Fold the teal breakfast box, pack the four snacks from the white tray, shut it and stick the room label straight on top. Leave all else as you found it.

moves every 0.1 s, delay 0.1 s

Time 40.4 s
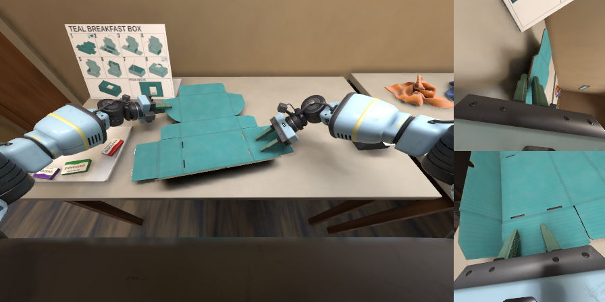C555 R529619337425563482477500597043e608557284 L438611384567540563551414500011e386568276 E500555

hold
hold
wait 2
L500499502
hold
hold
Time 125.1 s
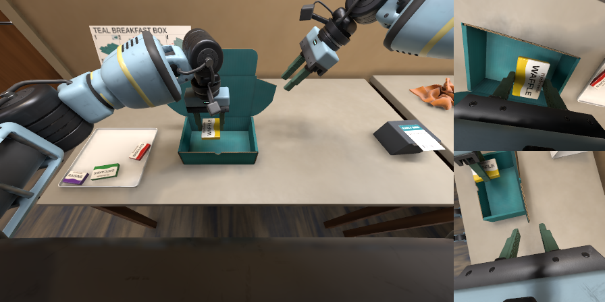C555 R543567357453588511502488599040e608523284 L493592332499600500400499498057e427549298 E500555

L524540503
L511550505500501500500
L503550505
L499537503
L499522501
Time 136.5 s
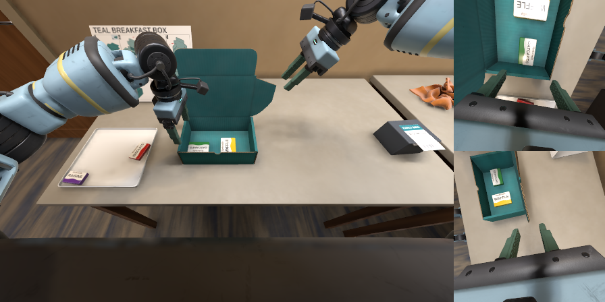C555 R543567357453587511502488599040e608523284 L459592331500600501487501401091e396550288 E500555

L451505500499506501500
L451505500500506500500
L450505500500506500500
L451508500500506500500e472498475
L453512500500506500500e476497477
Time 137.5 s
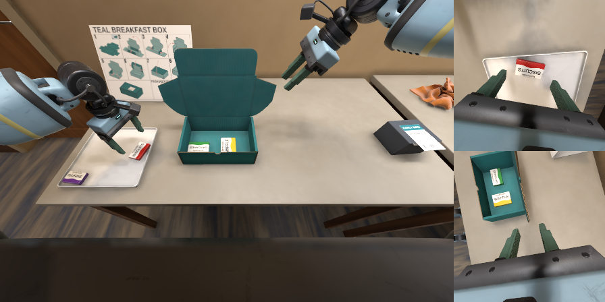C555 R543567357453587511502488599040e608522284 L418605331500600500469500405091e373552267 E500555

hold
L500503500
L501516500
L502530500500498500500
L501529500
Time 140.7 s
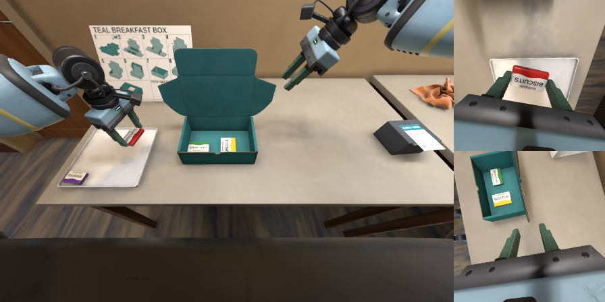C555 R543567357453588511502488599040e608522284 L423595331500600500477500403071e374551270 E500555

L553491502500496501500e528495527
L554496502500496501500
L555499502500495500500
L555499503500495499500
L555499502500495499500
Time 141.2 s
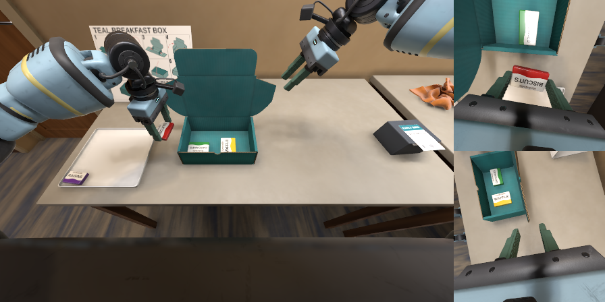C555 R543567357453588511502488599040e608523284 L453591332500600500485500401071e390549284 E500555

L555499502500495500500
L556499502500495500500
L555499502500496500500
L555500502500496500500
L553503503501495500500
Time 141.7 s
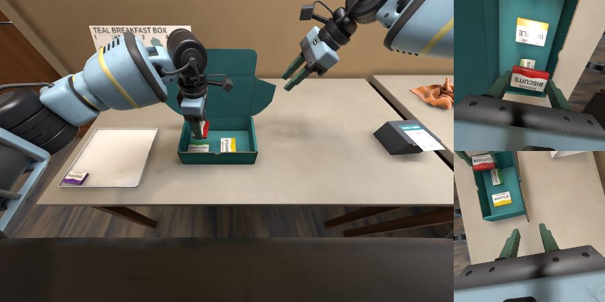C555 R543567357453588511502488599040e608523284 L486591333500600499495499400071e419549297 E500555

L546516504501496500500
L536532505500497499500
L520545506500498499500
L506550506
L500539504
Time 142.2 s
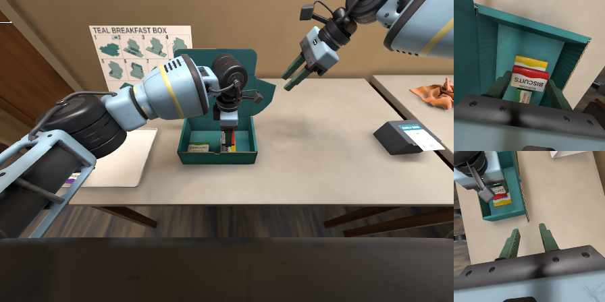C555 R543567357453588511502488599040e608523284 L502606335500600499500499400071e434554298 E500555

L499523501
L500509500
L499503500500500500518
hold
hold
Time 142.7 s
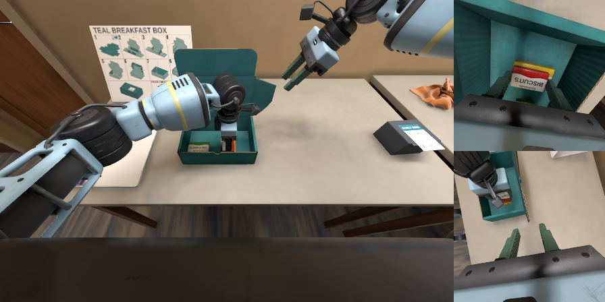C555 R543567357453587511502488599040e608523284 L502615336500600500500500400085e435560297 E500555

hold
hold
hold
L500476498
L499453497
L491446495
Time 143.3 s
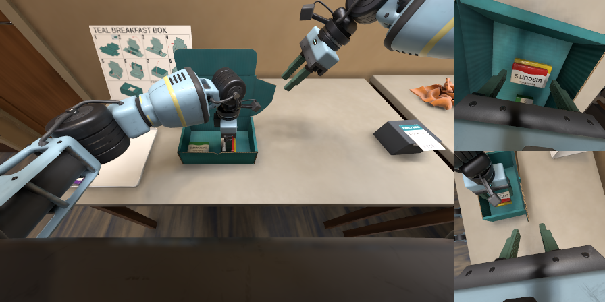C555 R543567357453587511502488599040e608523284 L501605335500600500500500400089e434555298 E500555

L480454492500501500500
L464470490500502500500
L451487488500502500497
L446497487
L445501486499501500497
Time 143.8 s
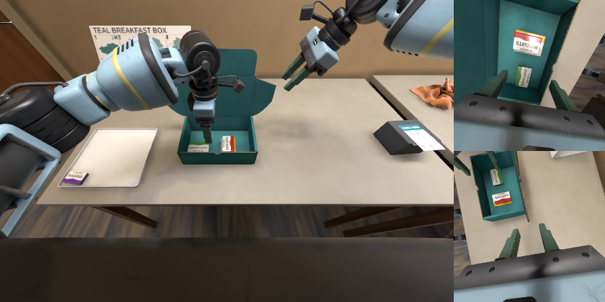C555 R543567357453587511502488599040e608523284 L481591330500600501498501400086e413550295 E500555

L445503486
L445503487499501501497
L446503487500502501500
L446502487500502500497
L445502487
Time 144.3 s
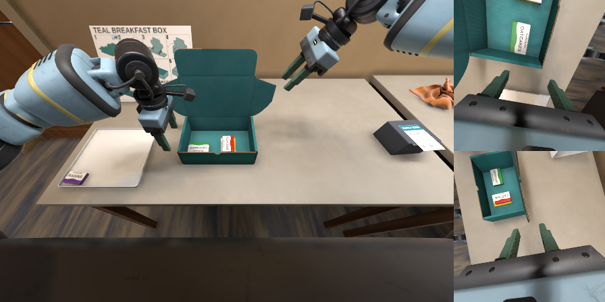C555 R543567357453587511502488599040e608523284 L454592323500600501495501400077e391551285 E500555

L445502487499501500497e460494465
L446502487
L446502487500501501497
L446502487500502501500
L446502487500502500497
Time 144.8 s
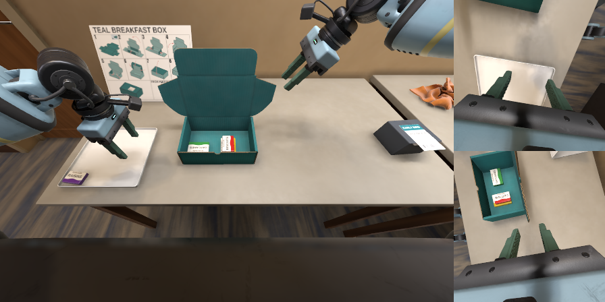C555 R543567357453587511502488599040e608522284 L424593316500600500493500400071e370549265 E500555

L446502487
L446502487500501500497
L446503487
L445502487500501500497
L445504487500502500500
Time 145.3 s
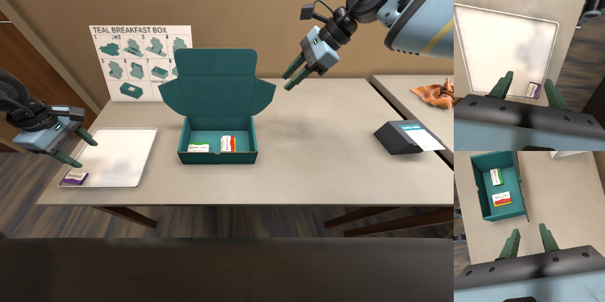C555 R543567357453587511502488599040e608522284 L394594309500600500491500400062e358546243 E500555

L447508488500502501497
L454521489
L462530491500501500497
L478522494
L493507498500500500497
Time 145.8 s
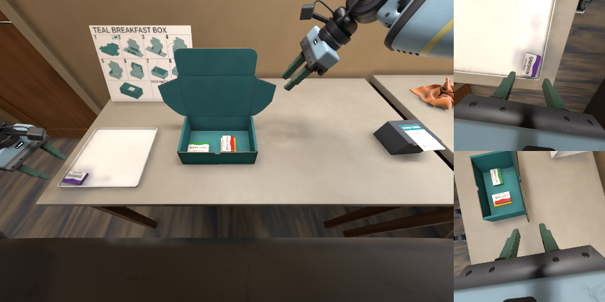C555 R543567357453587511502488599040e608522284 L369604303500600500488500401056e355544227 E500555

hold
hold
L505508500500501501497
L509515500
L511518501500501500497
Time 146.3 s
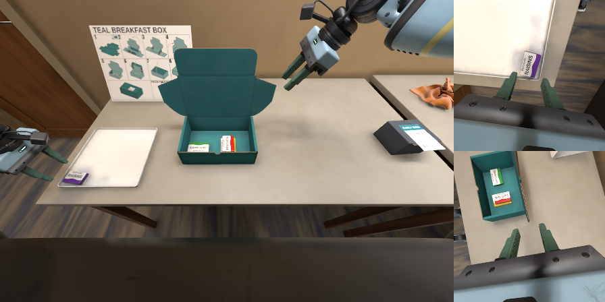C555 R543567357453587511502488599040e608522284 L370607303500600500487500401050e354544227 E500555

L510517501
L506516500500501500497
L502513499
L500510500500500500497
L500507501
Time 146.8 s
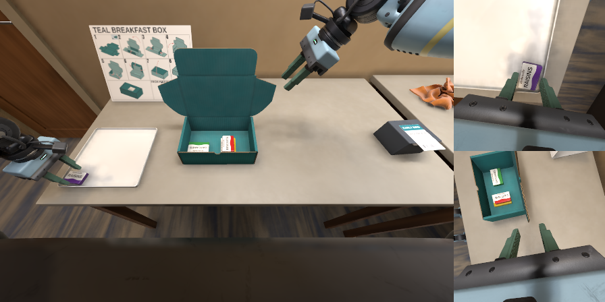C555 R543567357453588511502488599040e608522284 L374615303500600500486500401041e355546229 E500555

L500503505500500500497
L500501509
L500500512500500500497
L500499511
L500495507500500500497
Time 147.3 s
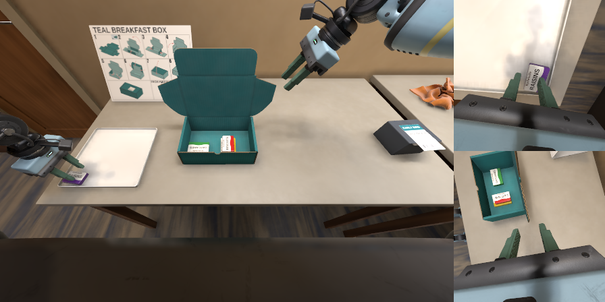C555 R543567357453588511502488599040e608522284 L374616307500600500486500401035e356548233 E500555

L500490502500500500523
L500485500e499493498
L500482500
L500480500
L500482499
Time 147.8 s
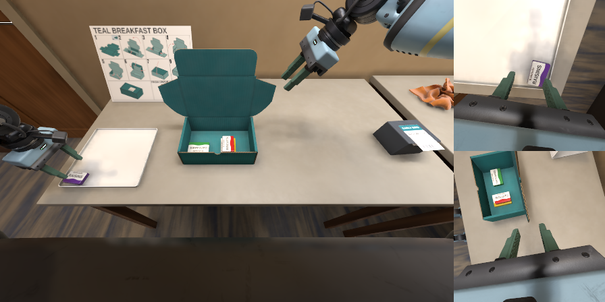C555 R543567357453587511502488599040e608523284 L374610308500600500486500401058e356546233 E500555

L500489500
L500497500
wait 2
L500500500
L500501499500500500497
L500507495
